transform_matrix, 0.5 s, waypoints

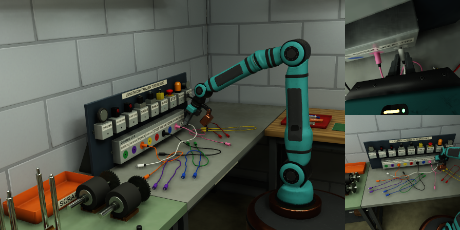R 690 90 65, 49 15 -86, 20 -98 -5, 14. Camera -695 1761 668, 64 -72 -25, -75 -65 -5
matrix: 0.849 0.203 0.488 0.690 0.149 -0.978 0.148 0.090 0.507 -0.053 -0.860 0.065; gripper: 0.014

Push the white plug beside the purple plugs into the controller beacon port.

matrix: 0.843 0.204 0.498 0.695 0.147 -0.977 0.152 0.091 0.518 -0.055 -0.854 0.066; gripper: 0.000
